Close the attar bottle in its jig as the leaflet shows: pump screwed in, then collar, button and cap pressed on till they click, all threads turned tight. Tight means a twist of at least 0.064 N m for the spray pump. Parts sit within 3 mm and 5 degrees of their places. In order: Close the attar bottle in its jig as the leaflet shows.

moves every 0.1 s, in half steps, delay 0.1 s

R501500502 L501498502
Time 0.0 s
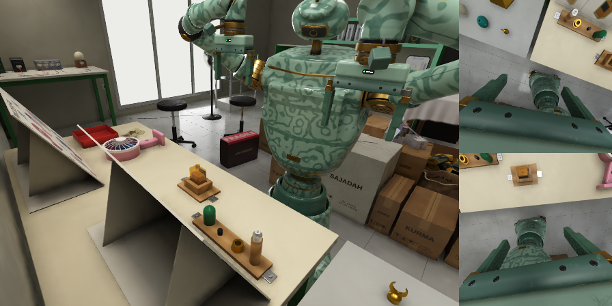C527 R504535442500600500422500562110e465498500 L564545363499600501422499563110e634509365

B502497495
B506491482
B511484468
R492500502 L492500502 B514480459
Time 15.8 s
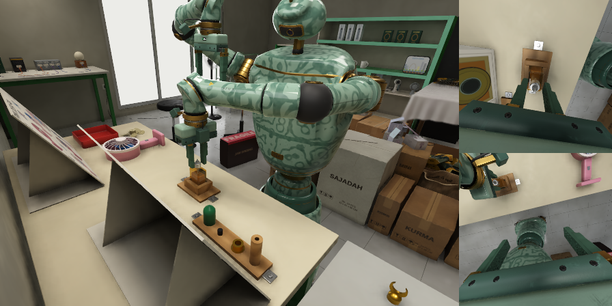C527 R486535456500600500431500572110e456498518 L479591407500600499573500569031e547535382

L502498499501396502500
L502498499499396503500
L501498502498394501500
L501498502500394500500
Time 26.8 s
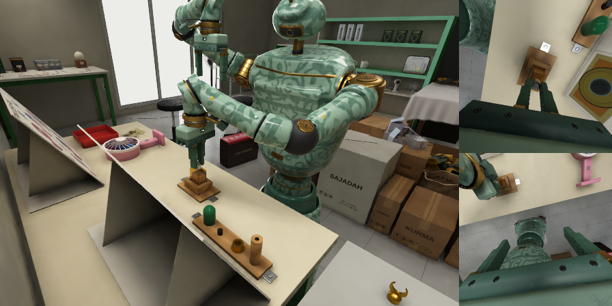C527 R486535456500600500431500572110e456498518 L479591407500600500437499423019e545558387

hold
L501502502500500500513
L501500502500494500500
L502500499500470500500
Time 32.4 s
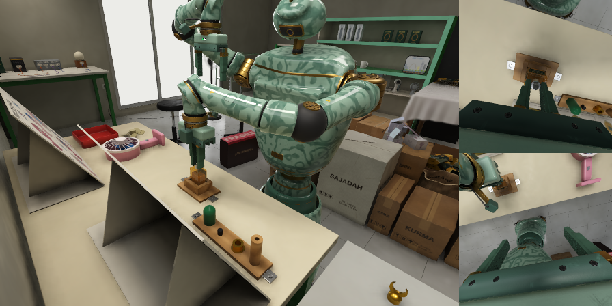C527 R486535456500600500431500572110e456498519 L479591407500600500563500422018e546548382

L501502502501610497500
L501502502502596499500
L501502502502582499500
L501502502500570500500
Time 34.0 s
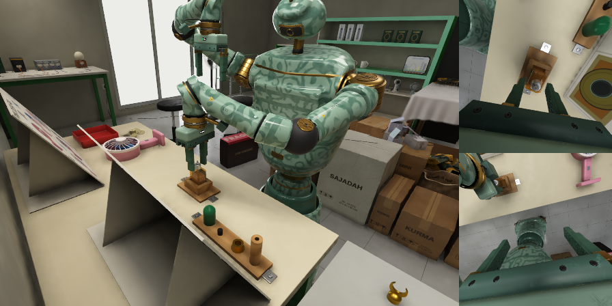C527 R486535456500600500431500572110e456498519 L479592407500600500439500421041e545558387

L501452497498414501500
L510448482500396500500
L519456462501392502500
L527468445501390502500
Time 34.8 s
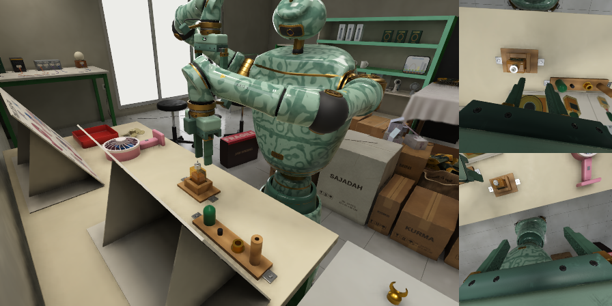C527 R486535456500600500431500572110e456498519 L485580392500600500562500422041e554538374

L537504426498390501500
L536508429498392501500
L536510429500392500500
L534512430500392500500
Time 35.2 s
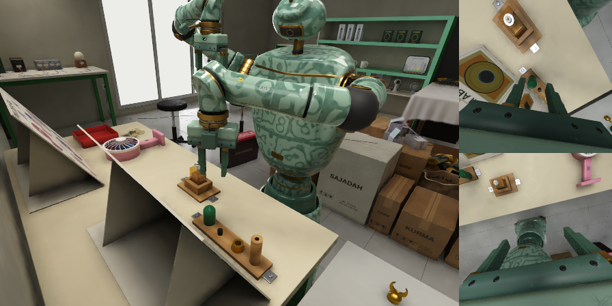C527 R486535456500600500431500572110e456498519 L492581379499600500598500482041e565534367

L536514429500392500500
L535516431498394501500
L536520433498392501500
L533524435500390500500
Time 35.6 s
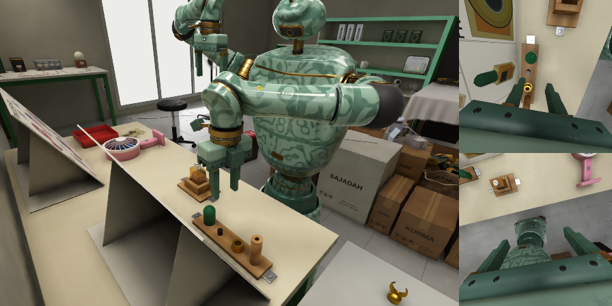C527 R486535456500600500431500572110e456498519 L500584361500600500576500565041e573531363

L528524443500392500500
L523526458500392500500
L515526472497400499500
L508522486497436499500
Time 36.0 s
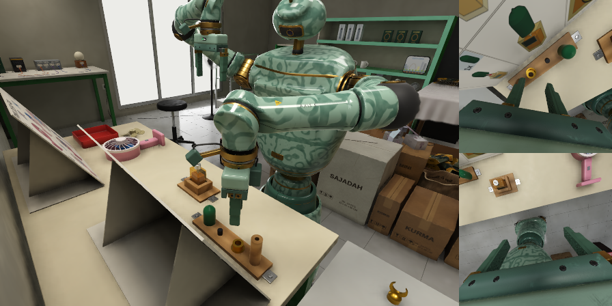C527 R486535456500600500431500572110e456498518 L506590349500600500505500600041e578530361

L502516496500476500500
L500512500
L500506500
L501502502
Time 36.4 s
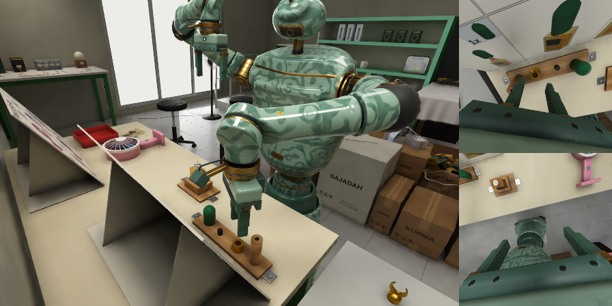C527 R486535456500600500431500572110e456498518 L507594347500600500476500597041e578531361

hold
hold
hold
L501528502e500508500
L501556502
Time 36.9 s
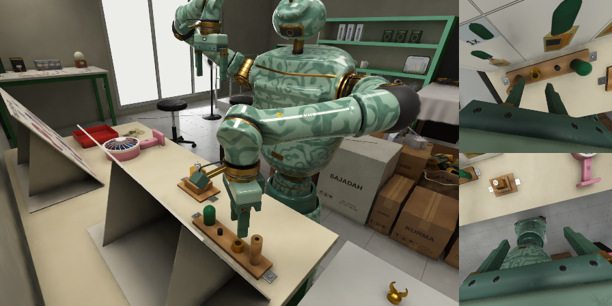C527 R486535456500600500431500572110e456498518 L507594347500600500476500597041e578532361

L503568501
L503560501498500501500
L503536501
L501510502
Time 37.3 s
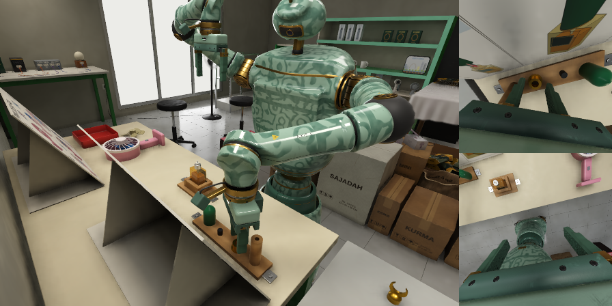C527 R486535455500600500431500572110e456498518 L507607347500600500476500597041e577538361

hold
hold
L500498500500500500460
hold
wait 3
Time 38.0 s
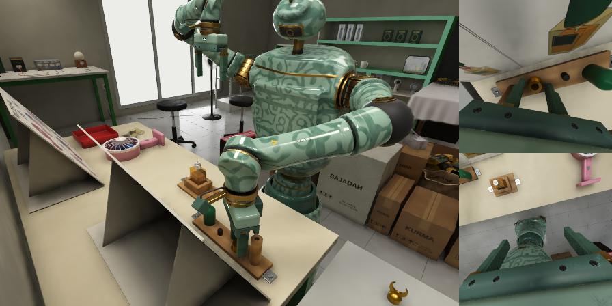C527 R486535456500600500431500572110e456498518 L507609347500600500477500597041e577538361

hold
hold
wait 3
L501480502
L499458506
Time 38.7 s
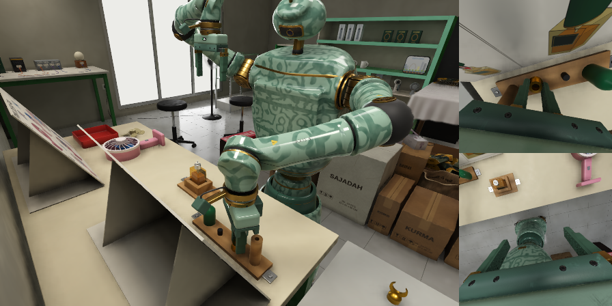C527 R486535456500600500431500572110e456498518 L507609347500600499477500597024e577538361

L490438525
L477428547
L466434568
L462448580
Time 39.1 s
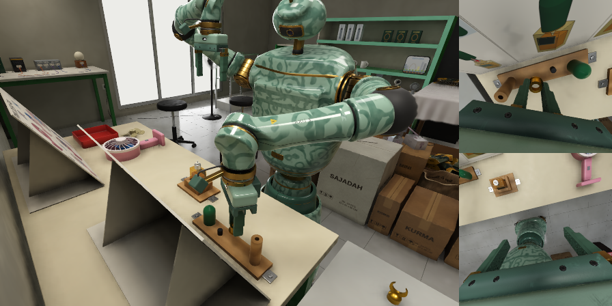C527 R486535456499600500431500572110e456498518 L506599351500600499476501597024e576532361

L459458586e462462526
L455464591
L453468592
L454472594
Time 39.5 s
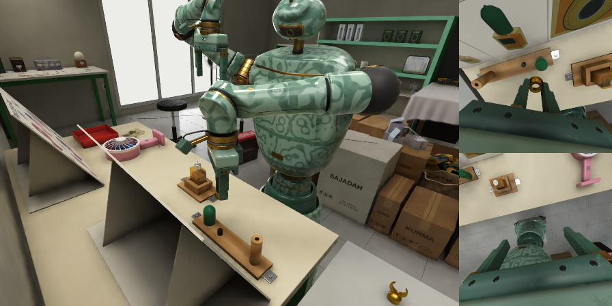C527 R486535456499600500431500572110e456498518 L496588370500600499476501597024e568524367

L455474591
L456478593
L454484594
L455488591
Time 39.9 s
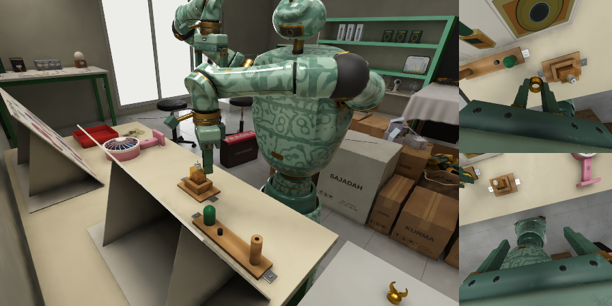C527 R486535456499600500431500572110e456498518 L487582390501600500476501597024e557520376

L463496574
L475506555
L489512528
L496514509
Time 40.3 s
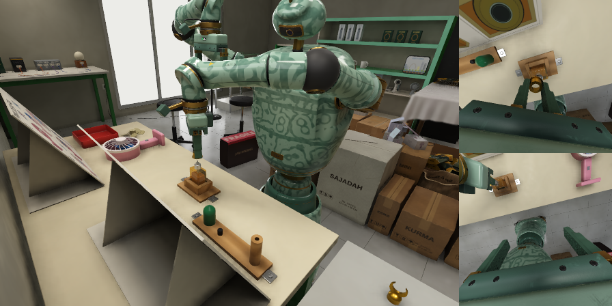C527 R486535456500600500431500572110e456498518 L479582406501600499476501597024e548519385

L500512500
L500508500
hold
hold
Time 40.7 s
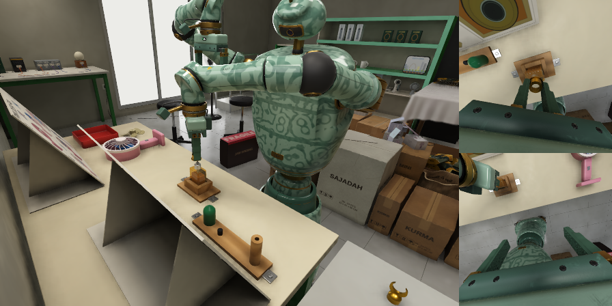C527 R486535456500600500431500572110e456498518 L478584407500600500476500597024e547521385

hold
L503512501
L503522501
L502522499
